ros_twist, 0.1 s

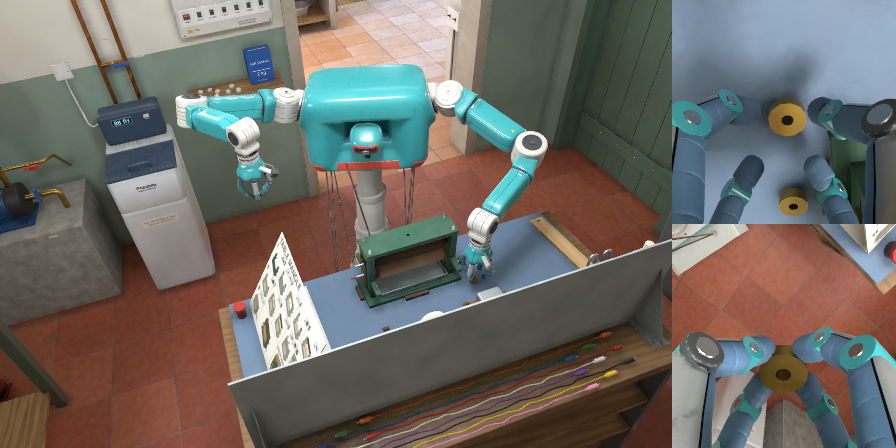R 400 -330 351, -1 -1 -100, 27 -96 1, 20, tips 0 -17 122, 16 0 122, 0 17 122, -17 0 122. L 477 332 61, 1 0 -100, 83 -56 1, 42, tips 0 28 123, 28 0 123, 0 -28 123, -28 0 123. Base. Camera 1572 37 1292, -73 -9 -67, -4 100 -8

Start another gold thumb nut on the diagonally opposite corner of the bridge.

right_twist: {linear: {x: 0.000, y: 0.000, z: 0.000}, angular: {x: 0.00, y: 0.00, z: 0.00}}
right_gripper: {position: 0.006}
right_thumb: {thumb_x: 0.000, thumb_y: 0.000, thumb_z: 0.000}
right_index: {index_x: 0.000, index_y: 0.000, index_z: 0.000}
right_middle: {middle_x: 0.000, middle_y: 0.000, middle_z: 0.000}
right_ring: {ring_x: 0.000, ring_y: 0.000, ring_z: 0.000}
left_twist: {linear: {x: -0.009, y: 0.000, z: -0.029}, angular: {x: 0.00, y: 0.00, z: 0.00}}
left_gripper: {position: 0.042}
left_thumb: {thumb_x: 0.000, thumb_y: 0.000, thumb_z: 0.000}
left_index: {index_x: 0.000, index_y: 0.000, index_z: 0.000}
left_middle: {middle_x: 0.000, middle_y: 0.000, middle_z: 0.000}
left_ring: {ring_x: 0.000, ring_y: 0.000, ring_z: 0.000}
cmd_vel: {linear: {x: 0.000, y: 0.000}, angular: {z: 0.00}}
